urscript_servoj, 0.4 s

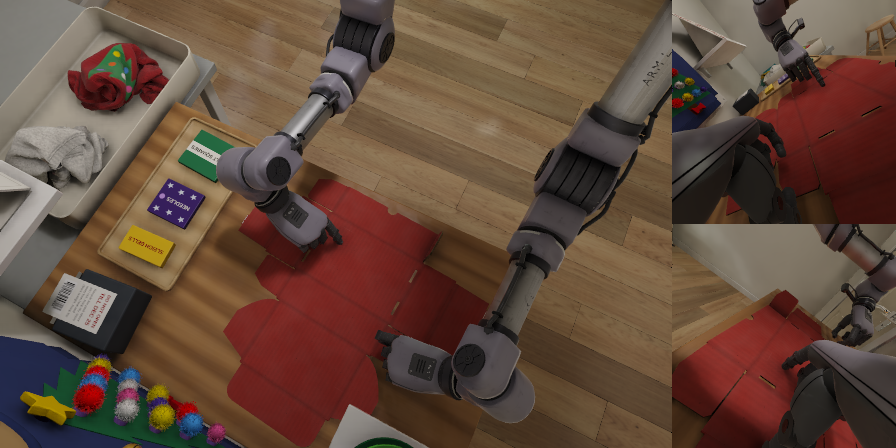R joints 12 -7 87 31 -97 -84, 442 -118 13, 0 1 -100, 0 100 1, 71, tips 15 -13 122, 26 104 125, 5 44 74, -11 40 66, -27 38 60. L joints 30 2 62 46 -84 -81, 559 150 25, 2 -14 -99, -20 97 -14, 24, tips 15 -19 109, 23 -73 110, 5 -43 74, -11 -40 66, -27 -38 60. Torso joints 630. Base. Camera 656 105 890, -27 -20 -94, -53 85 -3
servoj([0.2101, -0.1256, 1.5202, 0.5370, -1.6977, -1.4676]) # right
rq_move(66) # right
set_thumb([0.015, -0.013, 0.122]) # right
set_index([0.026, 0.104, 0.125]) # right
set_middle([0.005, 0.044, 0.074]) # right
set_ring([-0.011, 0.040, 0.066]) # right
set_little([-0.027, 0.038, 0.060]) # right
servoj([0.5201, 0.0280, 1.0747, 0.8037, -1.4593, -1.4184]) # left
rq_move(192) # left
set_thumb([0.015, -0.019, 0.109]) # left
set_index([0.023, -0.073, 0.110]) # left
set_middle([0.005, -0.043, 0.074]) # left
set_ring([-0.011, -0.040, 0.066]) # left
set_little([-0.027, -0.038, 0.060]) # left
set_torso([0.630])
set_base([0.000, 0.000, 0.0000])

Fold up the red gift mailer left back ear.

servoj([0.2011, -0.1265, 1.5061, 0.5268, -1.6739, -1.4760]) # right
rq_move(105) # right
set_thumb([0.015, -0.008, 0.123]) # right
set_index([0.024, 0.091, 0.128]) # right
set_middle([0.005, 0.044, 0.075]) # right
set_ring([-0.011, 0.040, 0.067]) # right
servoj([0.5072, 0.0283, 1.0959, 0.8010, -1.4615, -1.4134]) # left
set_middle([0.005, -0.043, 0.075]) # left
set_base([0.000, 0.000, -0.0001])
